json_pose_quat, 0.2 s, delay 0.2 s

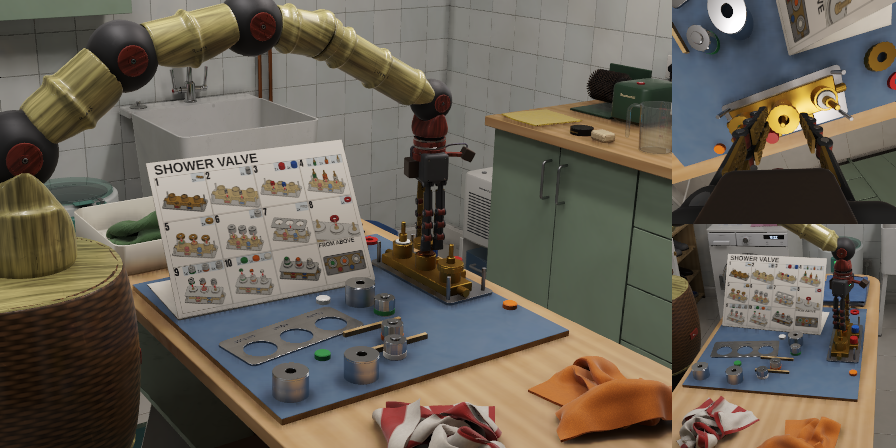R 821 53 109, 1 0 -100, 19 98 0, 51. Base. Camera -146 -1507 755, 42 85 -32, 90 -44 1
{"arm": {"position": [0.821, 0.053, 0.109], "rotation": [0.003, 0.095, 0.995, -0.001], "gripper": 0.051}, "base": [0.000, 0.000, 0.000]}

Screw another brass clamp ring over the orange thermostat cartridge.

{"arm": {"position": [0.821, 0.053, 0.106], "gripper": 0.041}}
